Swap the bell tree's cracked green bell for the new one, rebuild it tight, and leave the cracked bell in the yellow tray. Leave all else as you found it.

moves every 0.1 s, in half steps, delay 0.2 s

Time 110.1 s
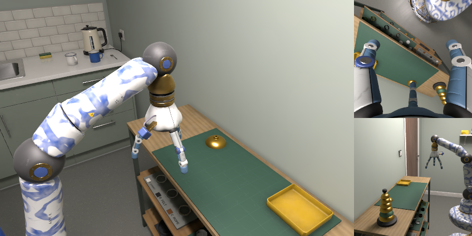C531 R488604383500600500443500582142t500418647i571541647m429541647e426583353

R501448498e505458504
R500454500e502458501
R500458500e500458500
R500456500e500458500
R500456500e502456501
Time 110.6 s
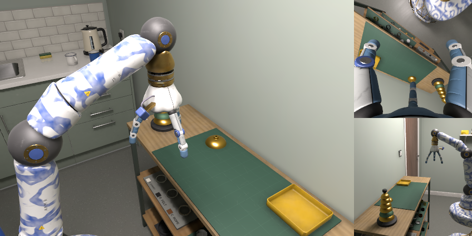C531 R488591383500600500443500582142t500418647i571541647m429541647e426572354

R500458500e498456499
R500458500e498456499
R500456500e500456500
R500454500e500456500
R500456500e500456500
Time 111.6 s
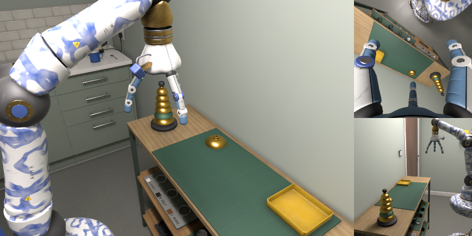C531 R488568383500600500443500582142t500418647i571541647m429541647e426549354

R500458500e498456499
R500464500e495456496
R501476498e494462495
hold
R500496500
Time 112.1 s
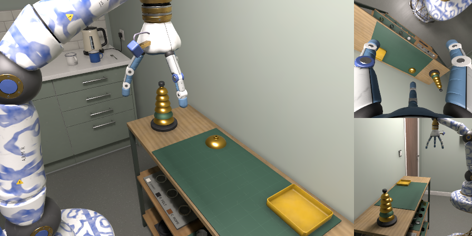C531 R488559384500600500443500583142t500418647i571541647m429541647e426540354

hold
hold
hold
B501501500
B507507500
B515516500
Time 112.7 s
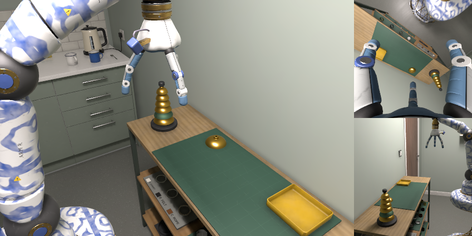C531 R488559383500600500443500582142t500418647i571541647m429541647e426537353

B524525500
B532533500
B538539500
B542543500
B545546500
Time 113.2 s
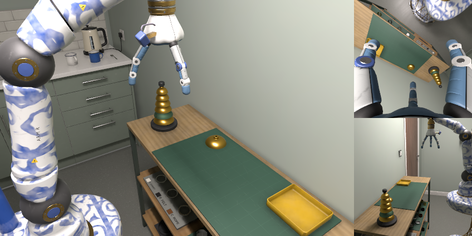C531 R492559402500600500443500582142t500418647i571541647m429541647e429537372

B544545500
B542543500
B538539500
B532533500
B524525500
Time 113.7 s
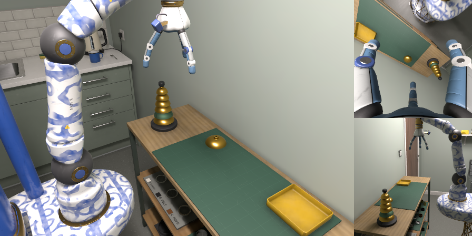C531 R497559433500600500443500582142t500418647i571541647m429541647e434537403

B515515500
hold
hold
hold
hold
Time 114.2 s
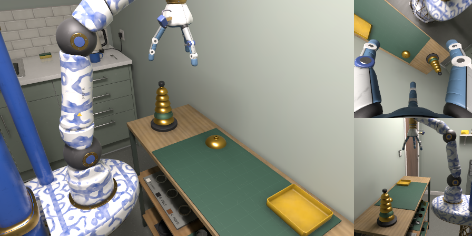C531 R498559443500600500443500582142t500418647i571541647m429541647e436537413

hold
hold
hold
hold
R492520539500516500500t500504500i497498500m503498500
R485542575500532500500t500509500i492495500m508495500
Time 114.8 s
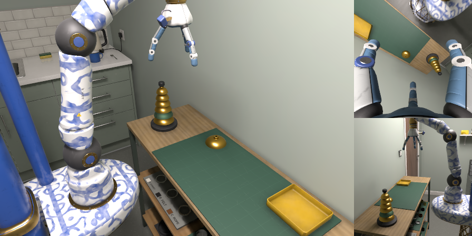C531 R498559443500600500443500582142t500418647i571541647m429541647e436537413

R478552595500538500500t500512500i490494500m510494500
R478550595500538500500t500510500i491495500m509495500
R479550593501538498500t500507500i491495500m509495500
R479552596503538500500t500505500i491495500m509495500
R479550593503538500500t500505500i491495500m509495500
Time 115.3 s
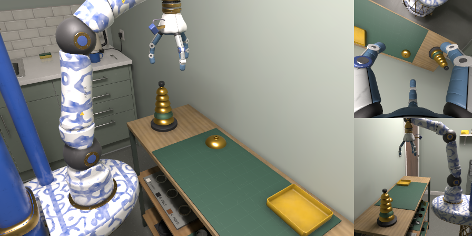C531 R495568460500600499465500594123t500431647i560534647m440535647e435537415

R479550593502538501500t500506500i491495500m509495500
R480550595502538501500t500507500i491495500m509495500
R480552595503538500500t500508500i491495500m509495500
R479552593501540498500t500508500i490494500m510494500
R478552595501540498500t500508500i490494500m510494500
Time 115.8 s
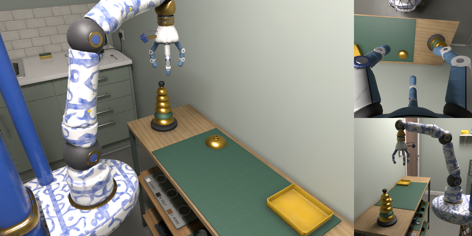C531 R489581484500600499499501600096t500440647i547527647m453527647e439540425

R479552596503538500500t500508500i490494500m510494500
R479550593503538500500t500508500i489494500m511494500
R480550592503538500500t500511500i489494500m511494500
R482552593503538500500t500512499i495497499m505497499
R480552595503538500500t500513499i495497499m505497499
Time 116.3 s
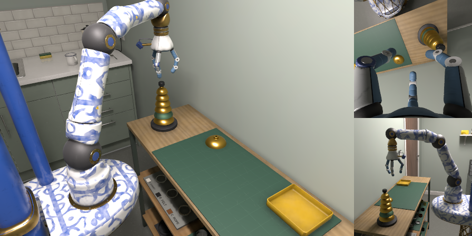C531 R483595509500600499534501594065t500453647i532518647m468518647e442546441

R482548589502542501500t500513500
R488530558502564501500t500510497i485491494m515491494
R496512522501586498500t500501500i499499500m501499500
R500498500501598498500t500502500i498499500m502499500
R501498498501600498500t500518494i483491491m517491491
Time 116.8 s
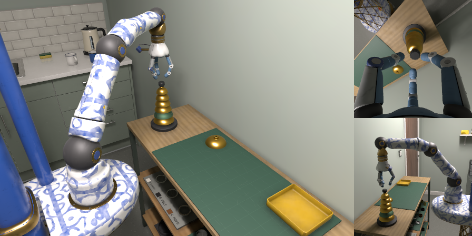C531 R478607531500600499575501566030t500473645i518510644m482510644e444558459

R503500500503600500500t500500501i503502502m497502502
R501500498501600498500t500496502
R500498497500600500500
R500498500500602500500t500497501
R502500501500600500500i502501500m498501500
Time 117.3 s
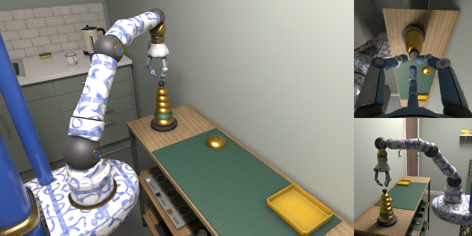C531 R479607530500600500598500482031t500475646i520512646m480512646e441558460

R500500500501600498500
R500500500501600498500
R500498500500600500500
R500500500500600500500
R500500500500594500500e485506511
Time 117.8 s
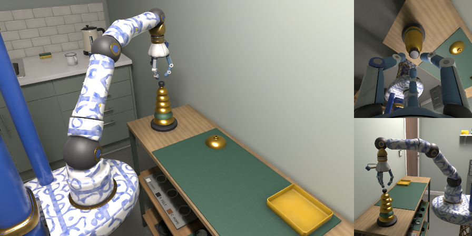C531 R479607531500600500555500416037t500473647i523513647m477513647e439559461

R498498499500560500500
hold
R501500498500504500500
R501500498
R500500500
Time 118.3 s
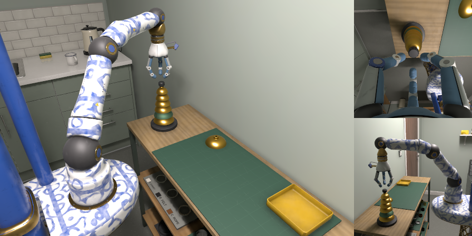C531 R479607531500600500495500400037t500473647i523513647m477513647e437560463

R502502501
R503514500500502500500
R504528501500508500500
R504532501500510500500
R503532500500508500500
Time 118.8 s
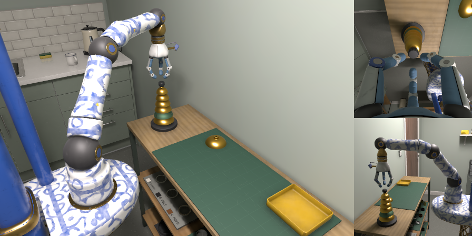C531 R479609531500600500493500400037t500473647i523513647m477513647e437560463

R501530498500508500500
R500526500501508498500
R500516500
hold
hold
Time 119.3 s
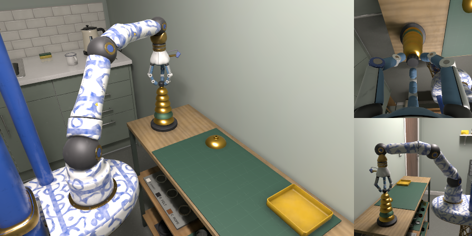C531 R480617531500600500485500401037t500473647i523513647m477513647e435559463

Rt500503500i498499500m502499500
Rt500505500i496497500m504497500
Rt500505500
Rt500505500i496497500m504497500
Rt500501500i495498500m505498500
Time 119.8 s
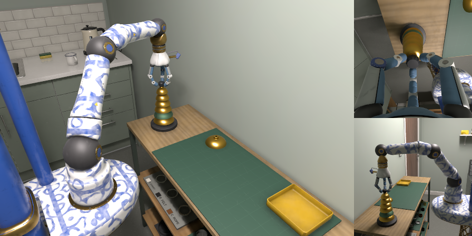C531 R480617531500600500486500401030t500477647i520511647m480511647e435559463

Ri498499500m505498500
Rt500506498i494497497m506497497
Rt500515494i484491491m515491491
Rt500521490i477487485m522487485
Rt500516492i481489489m518489489
hold
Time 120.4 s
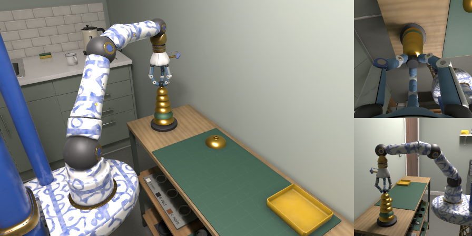C531 R480617531500600500486500401024t500480646i517510646m483510646e435559463

Rt500515493
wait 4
R500496500
hold
hold
R500496500500456500500
R500496500500410500500
R500496500500388500500t500517492i481487488m521489488
R498496499500386500500t500519491i479485487m524488486
R498498499500386500500t500521489i477483484m526487483
R498498499499386502500
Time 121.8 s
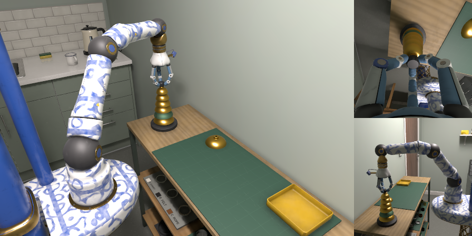C531 R480617531500600500545500411024t500480646i517511646m482509646e438558461

R500496500499386502500
R500496500500386500500
R498496499500386500500
R500498500500388500500
R500498500500388500500
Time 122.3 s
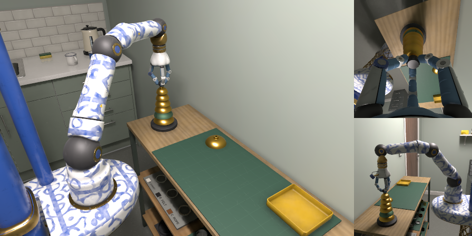C531 R480617531500600500600500492023t500481646i517511646m483509646e442558459

R498496499500386500500
R498498499500386500500
R497498500499386502500
R497498500499386502500i477482484m527487484
R499498502500386500500
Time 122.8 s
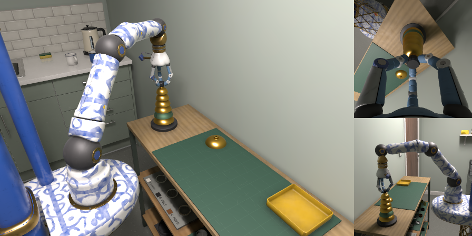C531 R480617531500600500567500574023t500481646i517511646m482509646e445557457

R498498499500386500500
R498498499500386500500
R497498500500388500500
R497498500500388500500
R497498500499386502500
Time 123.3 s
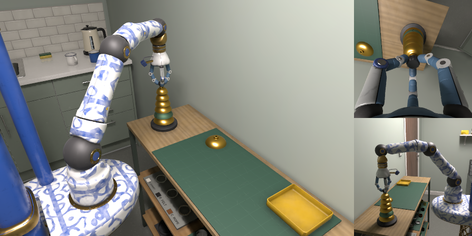C531 R480617531500600500472500596023t500480646i517510646m483509646e449557456

R498498499499386502500
R498498499500386500500
R498498499500386500500e506500495
R498498499500386500500
R498498499500388500500
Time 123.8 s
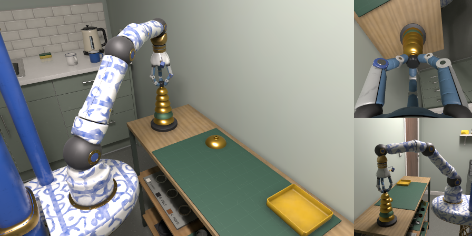C531 R480617531500600500403500526023t500480646i517510646m483509646e453558454

R498498499500386500500
R498498499500394500500
R498498499500432500500
R498498499500474500500
hold
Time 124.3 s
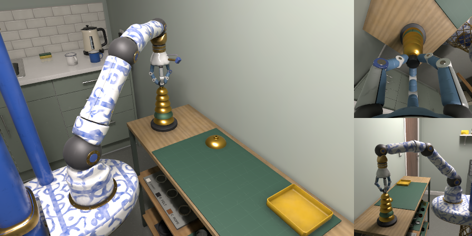C531 R480617531500600500431500428023t500480646i518509646m484509646e456559453

hold
R500498500500498500500t500516493i481487489m519490489
Rt500506498i493495497m507496497
R500498500500498500500t500499500i500501500m499500500
R500498500500498500500t500499500i501500500
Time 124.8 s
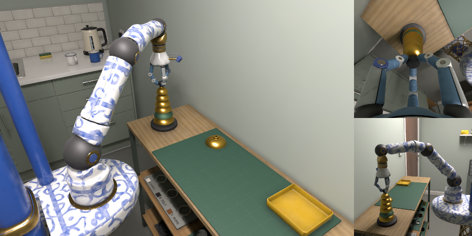C531 R480617531500600500435500424024t500480646i518509646m484510646e456559453

Rt500499500i501500500m499501500
R500500500500502500500t500498499i501500499m499501499
R501500498500522500500t500496499i503502499m495503499
R501500498500546500500t500496500i504503500m495503500
R498500499500560500500i503503500
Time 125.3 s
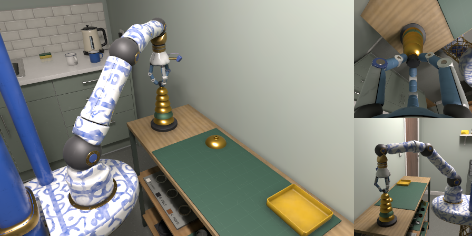C531 R479617531500600500434500425029t500476646i521511646m481511646e456559453

R497500500500566500500
R500500500500582500500
R501500498500602500500
R500500500500614500500
R500498500500616500500
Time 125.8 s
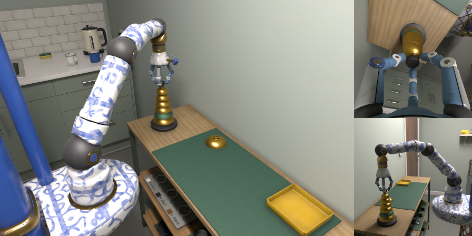C531 R480617531500600500402500478038t500473647i524514646m477513646e453558454

R500498500500616500500
R500498500500616500500
R500500500500616500500
R500500500500616500500
R501500498500616500500
